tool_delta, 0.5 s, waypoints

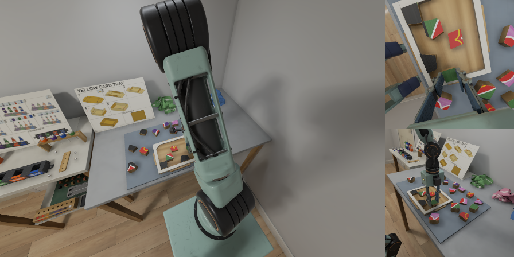R -20 651 421, 0 100 1, -33 0 94, 36. Base. Camera 704, 0 75 66, 100 0 0

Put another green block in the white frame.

R501499510501500499464
